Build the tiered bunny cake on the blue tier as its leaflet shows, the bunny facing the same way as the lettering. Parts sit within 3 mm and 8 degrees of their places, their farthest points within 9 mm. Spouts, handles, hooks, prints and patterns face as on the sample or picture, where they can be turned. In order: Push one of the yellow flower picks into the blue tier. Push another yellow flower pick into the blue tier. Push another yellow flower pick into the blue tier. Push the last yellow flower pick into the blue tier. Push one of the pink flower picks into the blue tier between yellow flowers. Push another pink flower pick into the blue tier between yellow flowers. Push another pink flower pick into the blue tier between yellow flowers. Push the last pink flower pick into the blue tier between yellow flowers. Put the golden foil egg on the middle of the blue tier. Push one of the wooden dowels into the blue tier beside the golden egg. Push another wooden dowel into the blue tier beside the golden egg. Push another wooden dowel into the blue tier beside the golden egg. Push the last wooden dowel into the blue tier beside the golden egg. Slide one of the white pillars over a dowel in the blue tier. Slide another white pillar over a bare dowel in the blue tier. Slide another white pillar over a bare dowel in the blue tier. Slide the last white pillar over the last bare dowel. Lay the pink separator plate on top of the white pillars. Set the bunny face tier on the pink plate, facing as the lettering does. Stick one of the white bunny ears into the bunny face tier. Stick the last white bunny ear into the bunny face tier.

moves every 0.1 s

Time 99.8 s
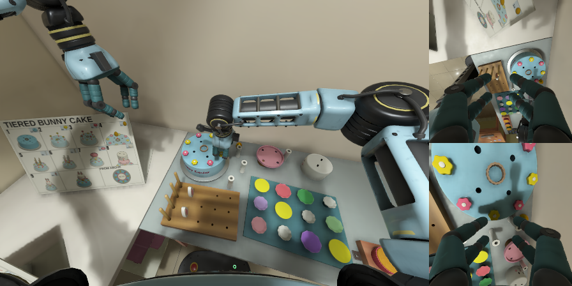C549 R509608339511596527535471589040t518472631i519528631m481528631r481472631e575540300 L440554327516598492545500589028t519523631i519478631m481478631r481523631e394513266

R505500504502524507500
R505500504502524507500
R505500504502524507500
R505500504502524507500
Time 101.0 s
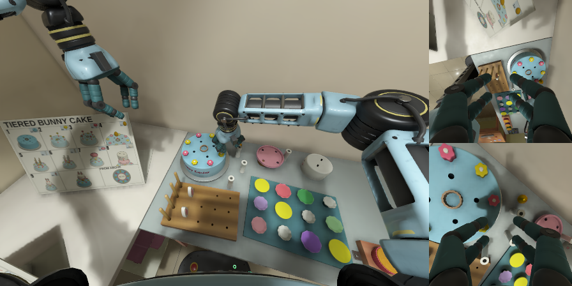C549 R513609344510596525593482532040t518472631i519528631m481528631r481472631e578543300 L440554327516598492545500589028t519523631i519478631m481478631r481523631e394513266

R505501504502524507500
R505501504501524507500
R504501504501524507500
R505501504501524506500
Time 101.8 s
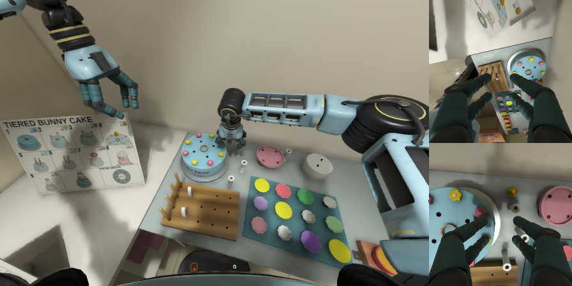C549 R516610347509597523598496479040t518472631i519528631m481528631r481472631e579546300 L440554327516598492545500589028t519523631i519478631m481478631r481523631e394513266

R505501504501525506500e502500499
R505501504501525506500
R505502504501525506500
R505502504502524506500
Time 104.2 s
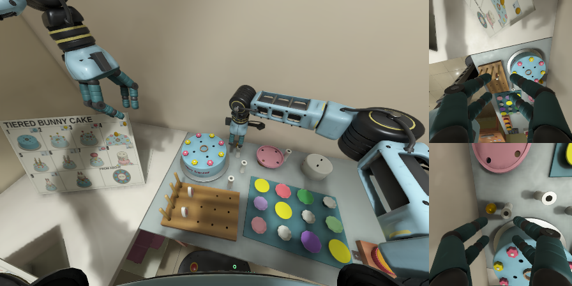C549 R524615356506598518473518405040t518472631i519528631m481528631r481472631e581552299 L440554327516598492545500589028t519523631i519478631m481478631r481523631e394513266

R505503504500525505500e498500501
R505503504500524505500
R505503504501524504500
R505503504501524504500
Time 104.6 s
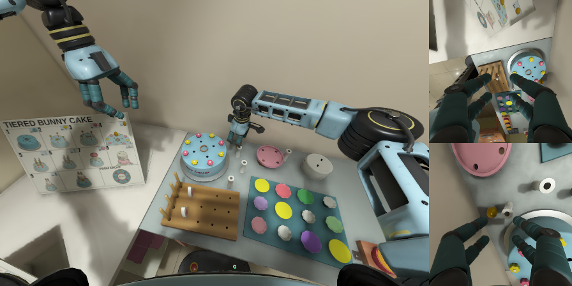C549 R526615358505599516445516418040t518472631i519528631m481528631r481472631e581552300 L440554327516598492545500589028t519523631i519478631m481478631r481523631e394513266

R505504504501525504500
R505504504501525504500
R505504504500525505500
R505504504500525505500
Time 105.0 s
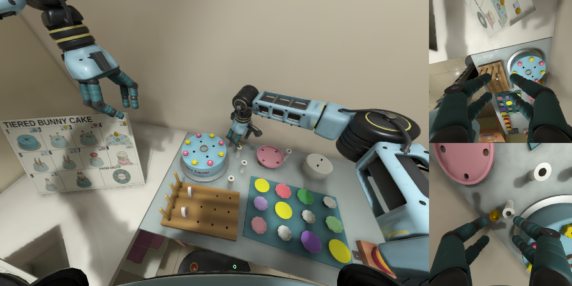C549 R527617360505599515424514437040t518472631i519528631m481528631r481472631e581553300 L440553327516598492545500589028t519523631i519478631m481478631r481523631e394513266

R505504504500525505500
R505504504501525504500
R505505504501524504500
R504505503501523503500
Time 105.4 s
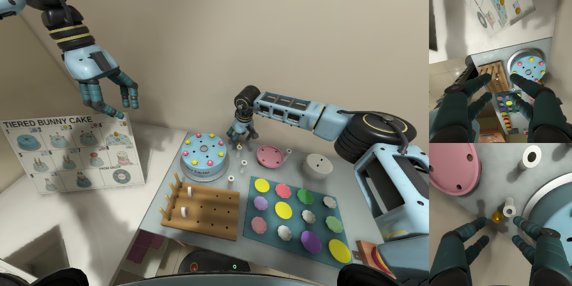C549 R529618362504599514409509460040t518472631i519528631m481528631r481472631e580555300 L440553327516598492545500589028t519523631i519478631m481478631r481523631e394513266

R503503502500517503500
hold
hold
R501500499
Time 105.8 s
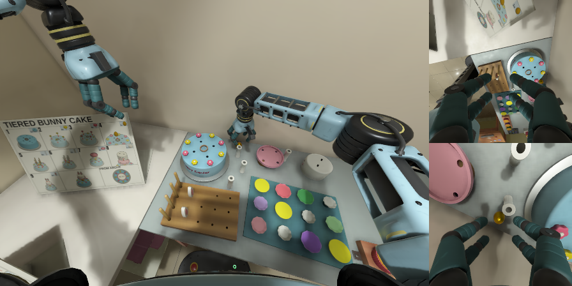C549 R529619362504599514404507474040t518472631i519528631m481528631r481472631e580555300 L440553327516598492545500589028t519523631i519478631m481478631r481523631e394513266

hold
hold
R502501500500508501500
R503503502500515502500
R504506503500522503500
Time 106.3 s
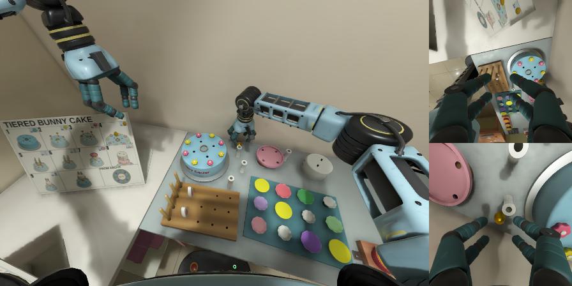C549 R530620363504599513402506481040t518472631i519528631m481528631r481472631e580556300 L440553327516598492545500589028t519523631i519478631m481478631r481523631e394513266

R505507504500524503500
R505509504500525504500
R505510504501524504500
R505513503501522503500
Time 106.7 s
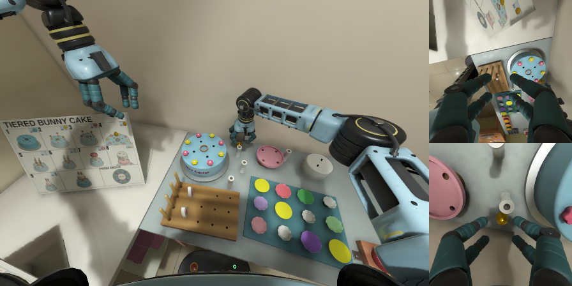C549 R531623364503599512400502507040t518472631i519528631m481528631r481472631e579557300 L440553327516598492545500589028t519523631i519478631m481478631r481523631e394513266

R504515502501519503500
R503512501500513502500
hold
hold
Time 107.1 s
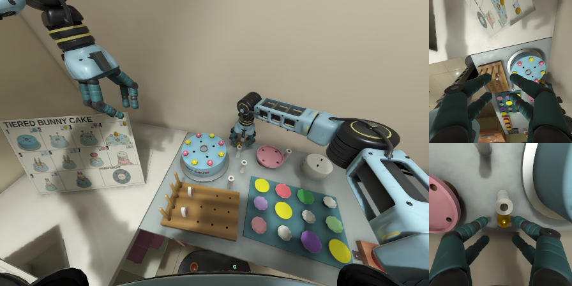C549 R532627365503599512403500524040t518472631i519528631m481528631r481472631e579560300 L440553327516598492545500589028t519523631i519478631m481478631r481523631e394513266

R501500499500501500500
hold
hold
R498507501t500504500i500495500m500495500r500504500
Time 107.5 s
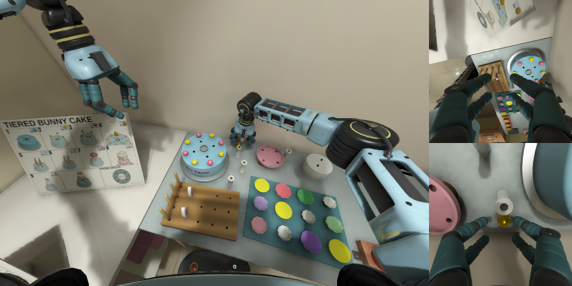C549 R532627365503599512403500525040t518472631i519528631m481528631r481472631e578560300 L440553327516598492545500589028t519523631i519478631m481478631r481523631e394513266

R495514503
R495522503t500504500i500495500r500504500
R496526502t500501500i500498499m500499500r500501500
R498524501t500504499i500493498m500494499r500506499
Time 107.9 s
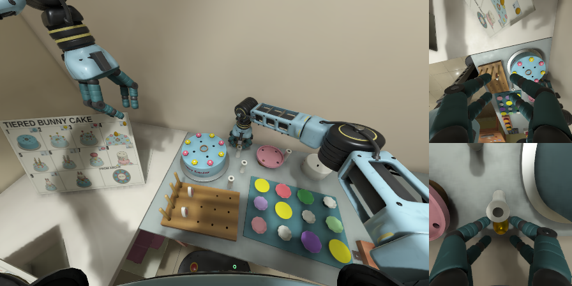C549 R530634366503599511403500525031t518476631i519523631m481524631r481476631e575562300 L440554327516598492545500589028t519523631i519478631m481478631r481523631e394513266

R500519499t500502500i500499500m500498500r500502500
R501511499t500503500i500495499m500495499r500505499
Rt500499501i500501501m500501501r500499501
Rt500500501r500499501
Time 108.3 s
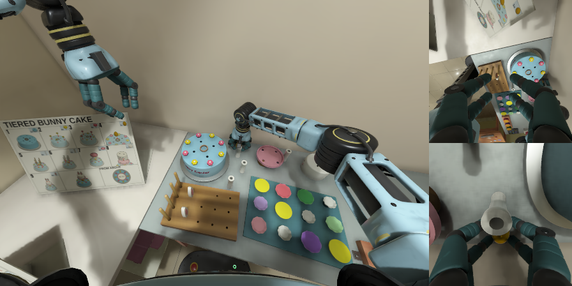C549 R530638367503599512403500525026t518478631i519520631m481521631r481479631e574565300 L440553327516598492545500589028t519523631i519478631m481478631r481523631e394513266

Ri500502501
Rm500501500
Ri500501500
Rt500506500i500495500m500494500r500505500
Rm500495500
Rt500506500i500495500m500495500r500506500
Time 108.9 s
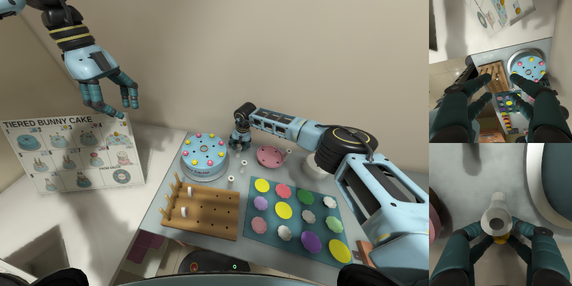C549 R530638367503599512403500525018t518483631i519518631m481518631r481481631e574565300 L440553327516598492545500589028t519523631i519478631m481478631r481523631e394513266

Rt500506500i500495500m500495500r500505500
Rt500506500i500495500m500495500r500505500
Rt500506500i500495500m500495500r500506500
Rt500502500i500495500m500499500r500505500
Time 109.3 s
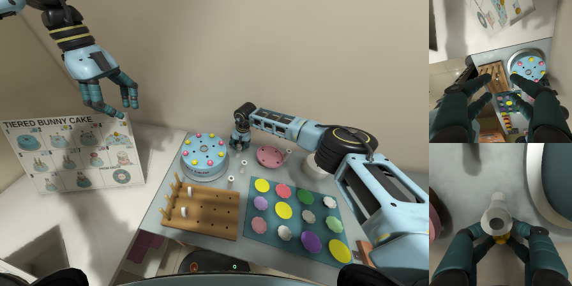C549 R530638367503599512403500525008t518489632i519513631m481514632r481487632e574565300 L440553327516598492545500589028t519523631i519478631m481478631r481523631e394513266

Ri500499500r500503500
Rt500505498i500495498m500493498r500505498
Rt500506497i500493497m500491497r500506497
hold
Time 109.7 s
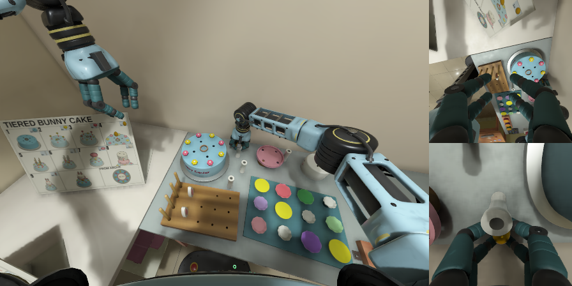C549 R530638367503599512403500525004t519491631i519511631m481513631r481488631e574565300 L440553327516598492545500589028t519523631i519478631m481478631r481523631e394513266

hold
R500493499r500505498
R500481499
R498465498
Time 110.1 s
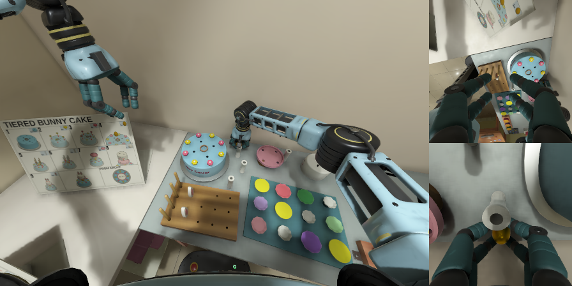C549 R530635367503599512403500525003t519492630i519511631m481512631r481489631e574564300 L440553327516598492545500589028t519523631i519478631m481478631r481523631e394513266

R493449495500499500500
R485440492500497500500
R474438487500495500500
R462444482500493500500
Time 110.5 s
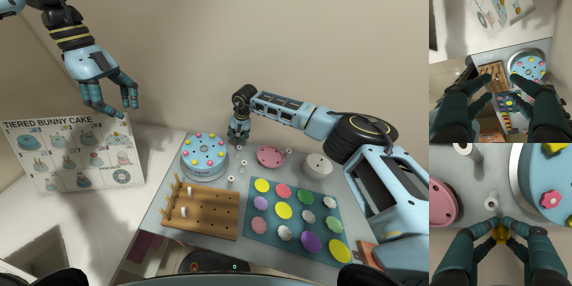C549 R525617364503599512402500522003t519492630i519511631m481512631r481489631e576557301 L440553327516598492545500589028t519523631i519478631m481478631r481523631e393513266

R451453478500491500500
R444465474500490500500
R438478472499489500500
R436490471500489500500
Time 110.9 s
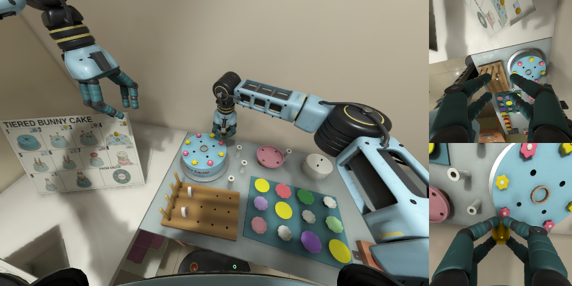C549 R510607358502599513401500513003t519492630i519511631m481512631r481489631e569551303 L440553327516598492545500589028t519523631i519478631m481478631r481523631e394513266

R437502471500489500500
R445511474500490500500
R459518480500492500500
R475518487
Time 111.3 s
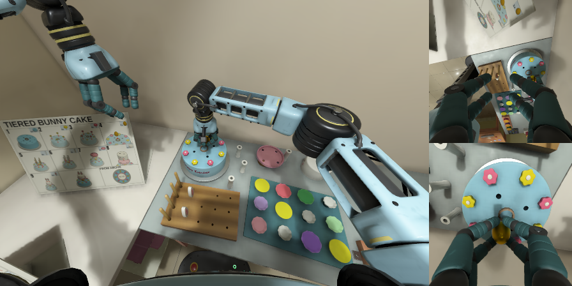C549 R490610349501599512400501501003t519492630i519511631m481512631r481489631e557552303 L440554327516598492545500589028t519523631i519478631m481478631r481523631e394513266

R488512493500497501500
hold
hold
hold
hold
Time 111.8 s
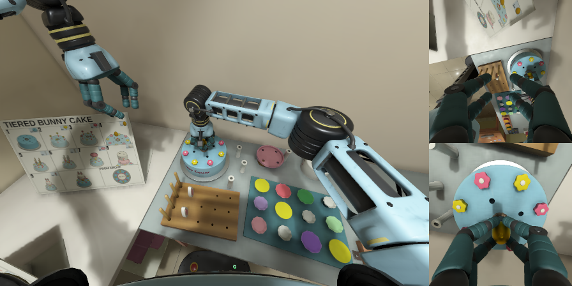C549 R488612348500599512400500499003t519492630i519511631m481512631r481489631e554554303 L440553327516598492545500589028t519523631i519478631m481478631r481523631e394513266

hold
hold
R502499499
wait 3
R502501499
R502503499
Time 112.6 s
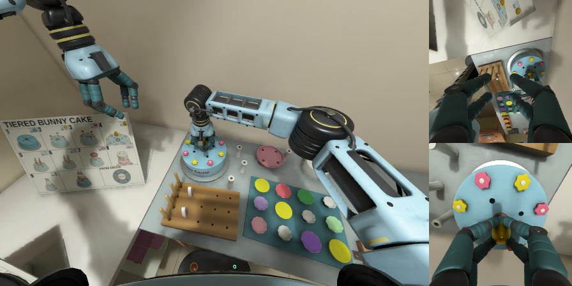C549 R488612348500599512400500499003t519492630i519511631m481512631r481489631e555554303 L440554327516598492545500589028t519523631i519478631m481478631r481523631e394513266

R502505499
R502506499
R501506499
R501506499
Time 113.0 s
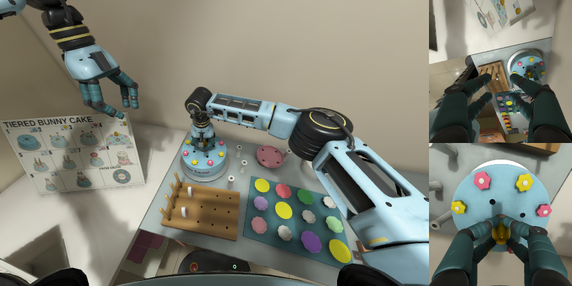C549 R488614348500599512400500499003t519492630i519511631m481512631r481489631e555555303 L440554327516598492545500589028t519523631i519478631m481478631r481523631e394513266

R501507499
R501507498
hold
hold
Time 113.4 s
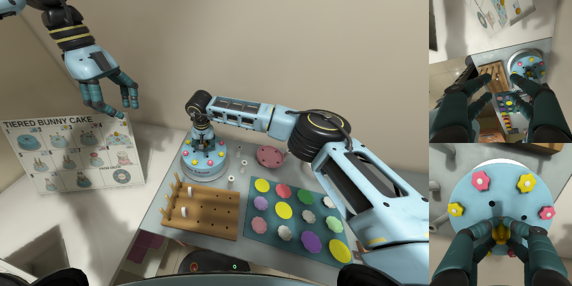C549 R488616348500599512400500499003t519492630i519511631m481512631r481489631e555556303 L440554327516598492545500589028t519523631i519478631m481478631r481523631e394513266

R501500499
hold
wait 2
R501500499500501500500t500502499i500497498m500495498r500504498
Rt500494500i500504499m500502499r500497499
